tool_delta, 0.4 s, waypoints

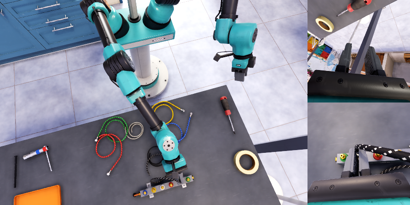R 97 852 -73, 30 49 -82, -94 0 -34, 6. L 374 709 364, 25 85 -46, 55 27 79, 30. Camera 1769, -2 95 32, 100 2 0

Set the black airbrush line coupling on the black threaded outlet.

R501500499500499500494 L500500500
